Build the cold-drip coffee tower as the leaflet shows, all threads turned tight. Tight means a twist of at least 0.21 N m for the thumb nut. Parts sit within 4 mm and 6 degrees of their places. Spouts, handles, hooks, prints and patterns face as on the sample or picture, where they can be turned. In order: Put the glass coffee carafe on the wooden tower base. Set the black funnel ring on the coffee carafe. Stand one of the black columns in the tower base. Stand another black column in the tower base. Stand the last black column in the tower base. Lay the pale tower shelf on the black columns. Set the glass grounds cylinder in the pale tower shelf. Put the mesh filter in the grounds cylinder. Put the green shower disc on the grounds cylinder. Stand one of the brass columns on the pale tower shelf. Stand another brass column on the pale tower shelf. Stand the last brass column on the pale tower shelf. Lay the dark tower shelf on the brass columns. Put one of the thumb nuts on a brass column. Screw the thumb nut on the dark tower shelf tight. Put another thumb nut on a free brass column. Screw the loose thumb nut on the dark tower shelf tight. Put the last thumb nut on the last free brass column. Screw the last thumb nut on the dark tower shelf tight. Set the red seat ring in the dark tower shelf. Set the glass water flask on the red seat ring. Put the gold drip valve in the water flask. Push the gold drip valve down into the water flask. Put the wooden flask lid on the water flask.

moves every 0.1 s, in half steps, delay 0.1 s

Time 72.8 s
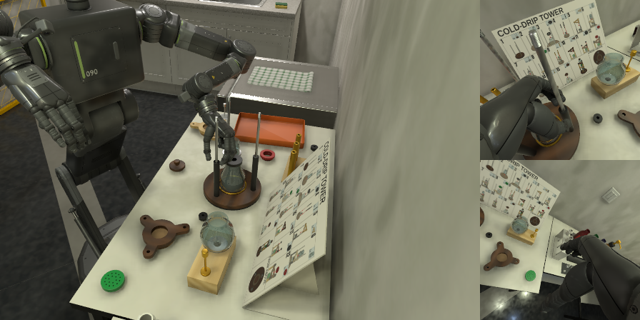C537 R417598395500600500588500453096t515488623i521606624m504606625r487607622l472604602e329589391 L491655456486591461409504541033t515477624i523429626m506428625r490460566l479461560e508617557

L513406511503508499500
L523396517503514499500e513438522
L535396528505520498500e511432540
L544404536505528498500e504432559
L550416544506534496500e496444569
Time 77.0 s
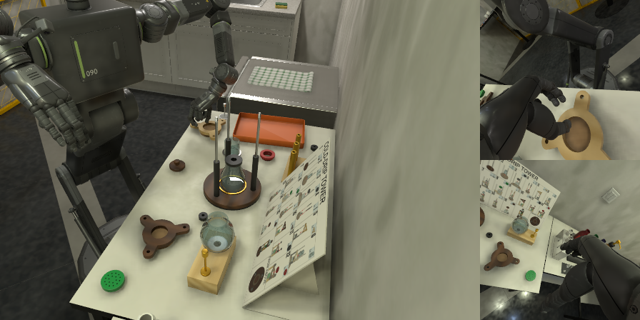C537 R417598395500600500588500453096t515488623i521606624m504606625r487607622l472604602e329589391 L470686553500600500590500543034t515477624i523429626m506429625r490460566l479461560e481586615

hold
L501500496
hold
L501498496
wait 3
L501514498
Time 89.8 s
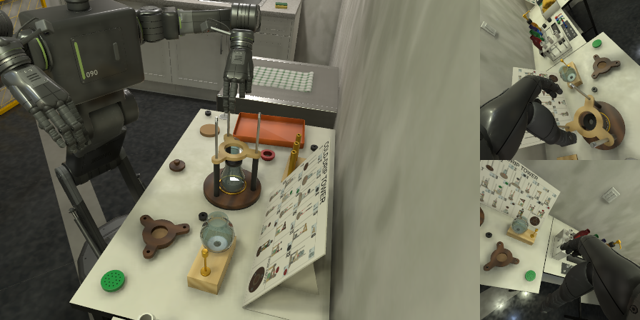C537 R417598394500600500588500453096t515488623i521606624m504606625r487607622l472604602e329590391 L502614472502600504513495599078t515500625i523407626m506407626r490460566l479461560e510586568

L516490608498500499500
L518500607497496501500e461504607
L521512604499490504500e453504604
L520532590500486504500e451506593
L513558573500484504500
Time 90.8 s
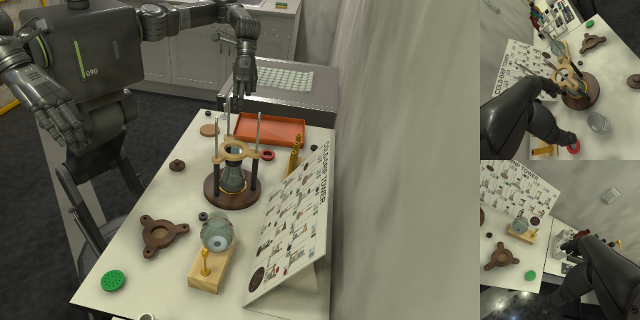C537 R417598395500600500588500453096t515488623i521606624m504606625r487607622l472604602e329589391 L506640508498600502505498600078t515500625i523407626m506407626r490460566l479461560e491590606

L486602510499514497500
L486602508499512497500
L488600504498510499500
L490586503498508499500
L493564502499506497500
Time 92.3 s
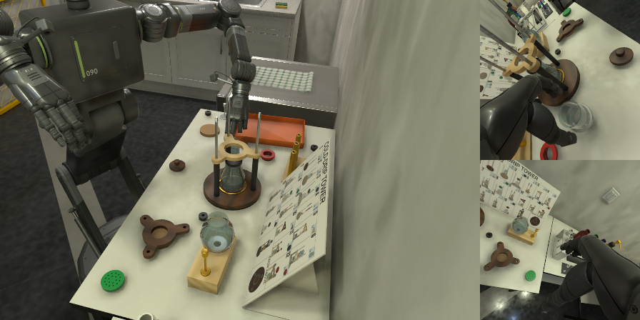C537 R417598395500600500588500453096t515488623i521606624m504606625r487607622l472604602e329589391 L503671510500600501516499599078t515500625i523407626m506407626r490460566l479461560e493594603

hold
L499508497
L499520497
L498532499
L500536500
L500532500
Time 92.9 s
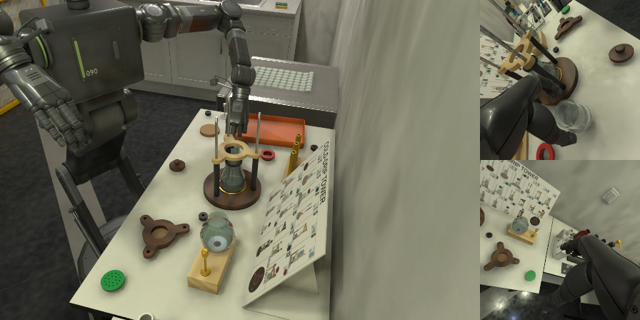C537 R417598395500600500588500453096t515488623i521606624m504606625r487607622l472604602e329589391 L502677510500600501516499599078t515500625i523407626m506407626r490460566l479461560e494596602

L500524500
L498512499
hold
L500498500
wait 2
Lt502489500i498508500m497508499
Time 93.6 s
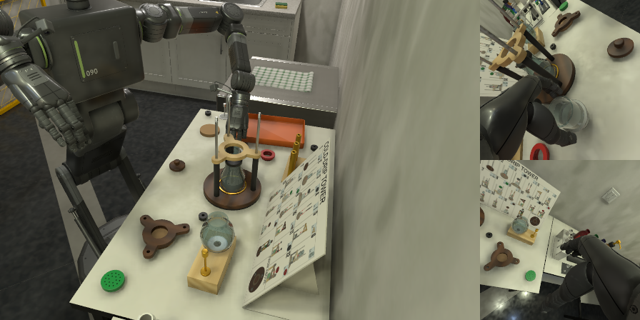C537 R417598395500600500588500453096t515488623i521606624m504606625r487607622l472604602e329589391 L502681510500600501516499599078t515500625i523407626m506407626r490460566l479461560e495598601

Lt502484501i499508501m497505501
Lt502485500i501508500m497508499
Lt501489500i502508500m499508499
Lt501492500i501508500
Lt501491500i501508500m500507499
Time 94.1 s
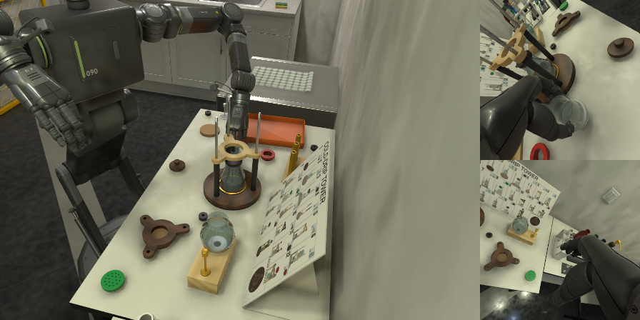C537 R417598395500600500588500453096t515488623i521606624m504606625r487607622l472604602e329589391 L503681510500600501516499599053t517485625i524417626m503418625r490460566l479461560e495598601

Lt501490500i500508500m500507499
Lm500507498
Lm500507498
Lt500490499
Lt499490499
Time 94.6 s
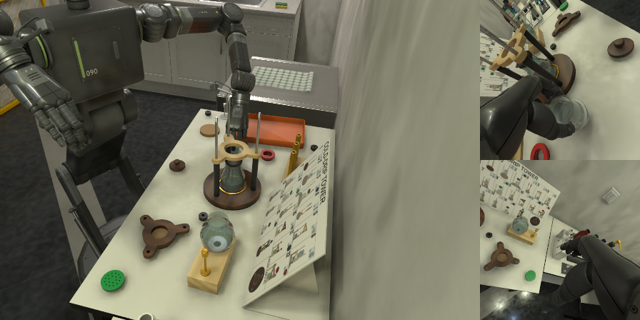C537 R417598395500600500588500453096t515488623i521606624m504606625r487607622l472604602e329589391 L502681510500600501516499599051t517486626i525419626m503421624r490460566l479461560e495598601

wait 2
L500482500
L500460500
L505430498
L510408495
L516396491
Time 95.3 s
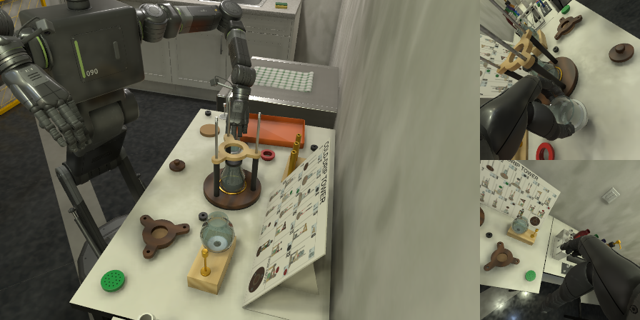C537 R417598395500600500588500453096t515488623i521606624m504606625r487607622l472604602e329589391 L503671510500600501516499599051t517486626i525419627m503421624r490460566l479461560e493594604

L520394486500502500500
L525396479
L529398472
L530404464e527494467
L528408453502502501500e536492454
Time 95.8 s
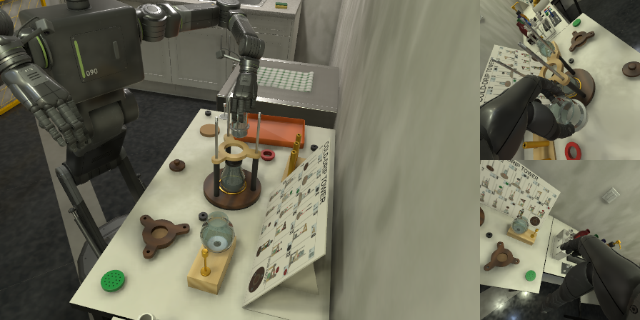C537 R417598395500600500588500453096t515488623i521606624m504606625r487607622l472604602e329589391 L510644505501600500517500599051t517486626i525420627m503421624r490460566l479461560e495592601

L524410441e544488439
L517418432e543490430
L506424426501496498500
L494428419501492498500
L480444416501490498500
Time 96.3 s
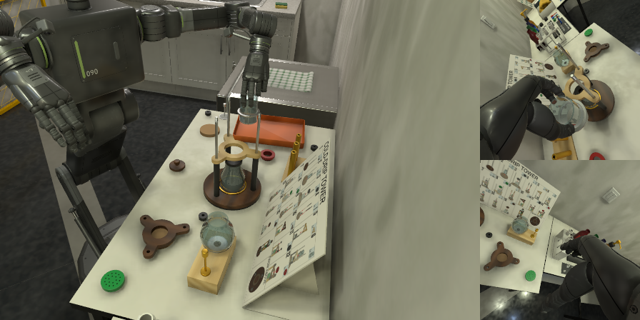C537 R417598395500600500588500453096t515488623i521606624m504606625r487607622l472604602e329589391 L514622488501600502516498599051t517486626i525420627m503421624r490460566l479461560e506589582

L469466416499492497500
L465500427499498497500
L466532443500502500500
L471564462501506503500
L476580478499506502500e503524486
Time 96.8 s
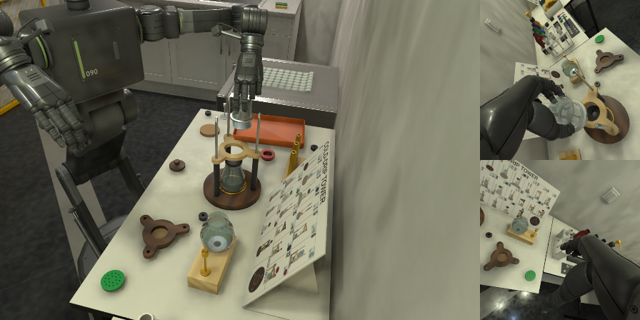C537 R417598394500600500588500453096t515488623i521606624m504606625r487607622l472604602e329589391 L507621469501600502513497599051t517486626i525420627m503421624r490460566l479461560e511589567

L483570494499504502500
L489550502
L496524505
hold
L499498502
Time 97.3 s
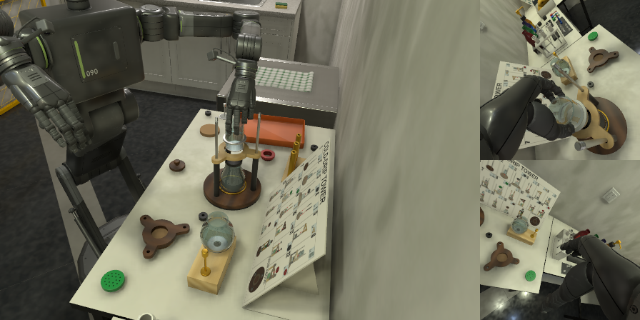C537 R417598395500600500588500453096t515488623i521606624m504606625r487607622l472604602e329589391 L504635467500600503516498599051t517486626i525420627m503421624r490460566l479461560e511593567

hold
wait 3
L497496503
hold
hold
hold
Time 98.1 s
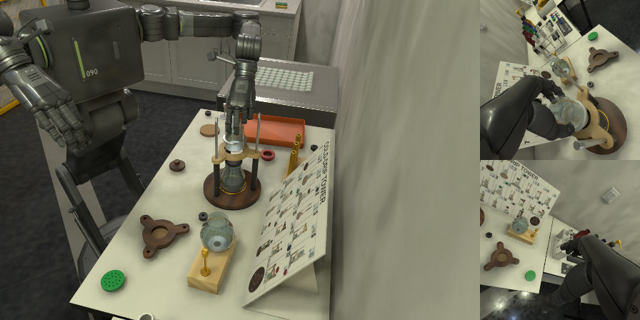C537 R417598395500600500588500453096t515488623i521606624m504606625r487607622l472604602e329589391 L504635467500600502516498599051t517486626i525420627m503421624r490460566l479461560e511593567

L499498502501502503500
L499498502502502505500
L499498502502500507500
hold
L497500501
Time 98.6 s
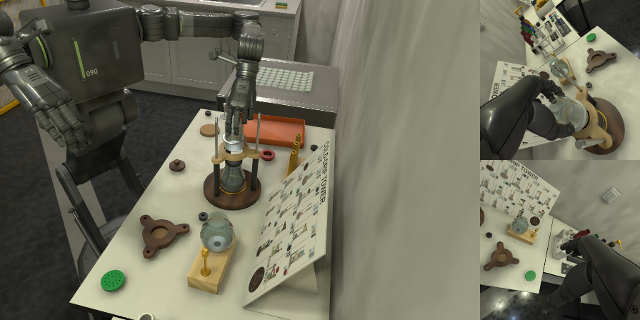C537 R417598395500600500588500453096t515488623i521606624m504606625r487607622l472604602e329589391 L504635467496600504516497599051t517486626i525420627m503421624r490460566l479461560e511593566

L497504501
L497506501
L499508502
L499508502
L499508502
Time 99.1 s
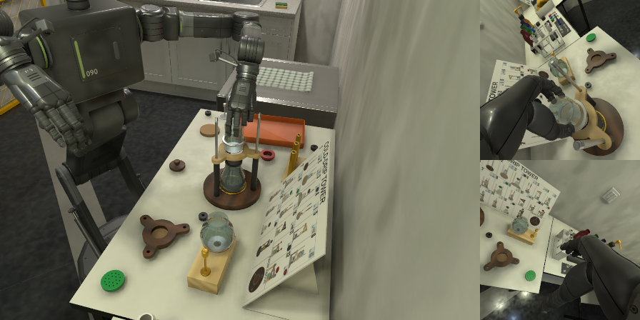C537 R417598395500600500588500453096t515488623i521606624m504606625r487607622l472604602e329589391 L504637467496600504516497599051t517486626i525420627m503421624r490460566l479461560e511594566

L499506502
hold
hold
hold
L499510502
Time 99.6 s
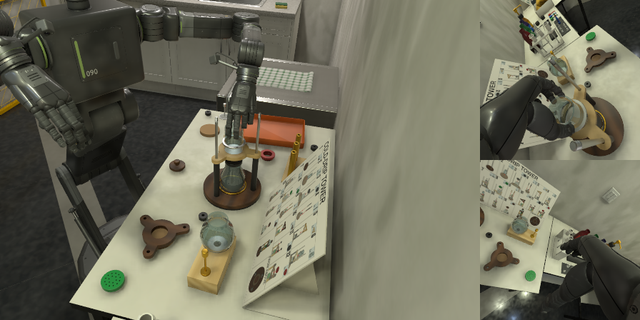C537 R417598395500600500588500453096t515488623i521606624m504606625r487607622l472604602e329589391 L504639467496600504516497599051t517486626i525420627m503421624r490460566l479461560e511595566

L499520502
L499526504
L499522502
L497512501
L497502501
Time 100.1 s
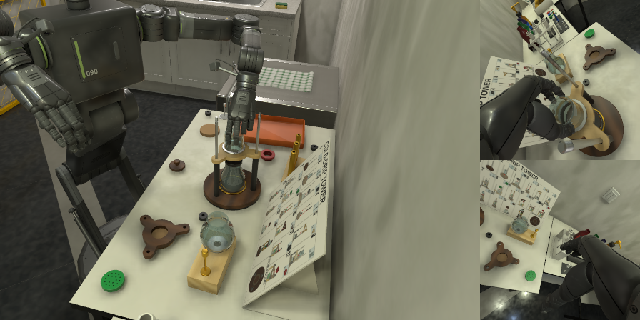C537 R417598395500600500588500453096t515488623i521606624m504606625r487607622l472604602e329589391 L504645467496600504516497599051t517486626i525420627m503421624r490460566l479461560e510597567

hold
hold
Lt498508499i501493500m500494500
Lt497515498i500492500m500493501
Lt497515498i500492500m500493501
L499498502t498512498i499493499m500492501
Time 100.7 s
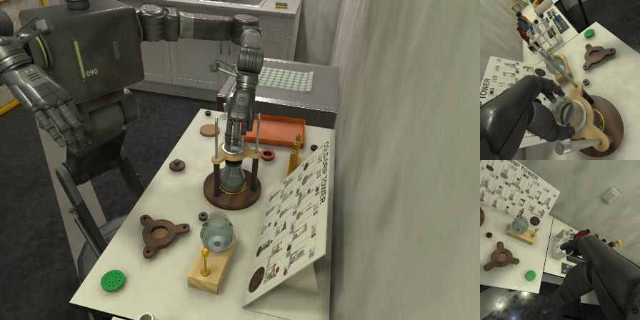C537 R417598395500600500588500453096t515488623i521606624m504606625r487607622l472604602e329589391 L504644467496600503516497599067t515496625i525413627m502416624r490460566l479461560e510597567

Lt499500500i498497499m501494500
Lt500495500i497499499m501496500
Lt500493501
hold
Lt500497500i499500500
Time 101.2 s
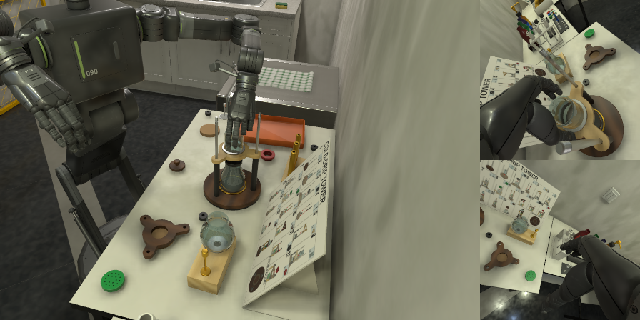C537 R417598395500600500588500453096t515488623i521606624m504606625r487607622l472604602e329589391 L504645467496600504516497599073t514497624i522410625m503409625r490460566l479461560e510597567

hold
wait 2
L499480502t501497500i503502500m503503501
L499462502t501492500i503507500m503509500
L499438502t501488500i502511500m502512500
L498424506t501488500i500511500m501512500e502468501
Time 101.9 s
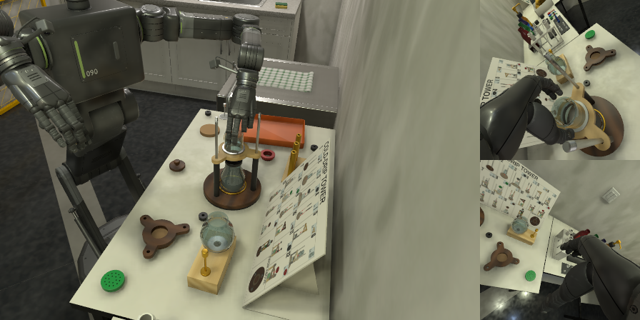C537 R417598395500600500588500453096t515488623i521606624m504606625r487607622l472604602e329589391 L504640467496600504516497599060t515489624i524414626m506415625r490460566l479461560e511595567

L497406514499502502500t500490500i500512500m500512500e500462504
L494402528499504502500t500501500i500501500m500501500e498464516
L493410547499506502500t500495499i500504499m500503499r500500498l500500499
L492424567501506503500t500498500i500505500m500504500r499500500l501500500
L491454588500506504500i500505500m500504500r500500501l500500501
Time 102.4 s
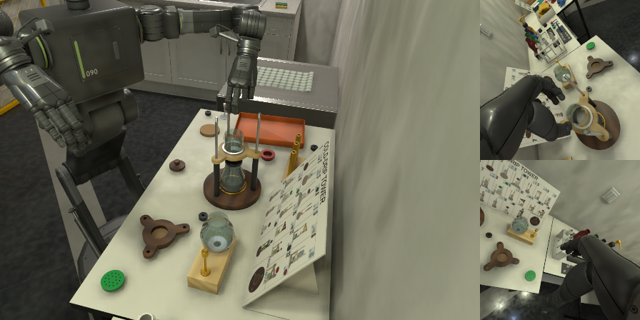C537 R417598394500600500588500453096t515488623i521606624m504606625r487607622l472604602e329589391 L503617474495600503519498598039t515479624i524425625m506425625r490460565l479461559e509587573

L490480601500508504500t500501500i500499500m500499500r500500501l500500501
L490502607500506504500t500493499i500503499m500503499r500500499l500500499
L490516609501506503500t500499500i500501500m500502500r500500499l500500499
L490526609501504503500t500497500i500502500m500502500
L489530605t501492498i499505499m500504499r500499498l500500498
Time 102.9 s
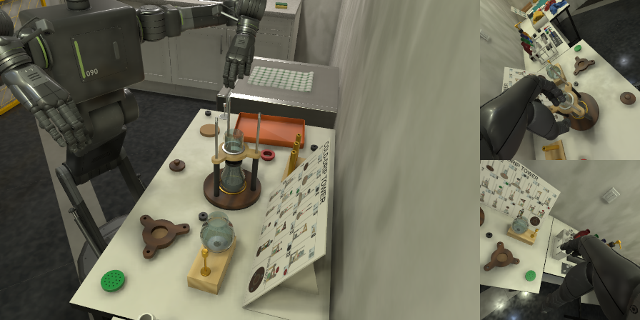C537 R417598395500600500588500453096t515488623i521606624m504606625r487607622l472604602e329589391 L500615501493600503525498597031t515475624i524430625m506430625r490460566l478461559e498588598

L490536601t500501500i500500501m500500501r500500501l500500501
L494542598501500503500i500499501m500499501r500500501
L494546596
L497550595t500503501e419498564
L498554593499500502500l501500500
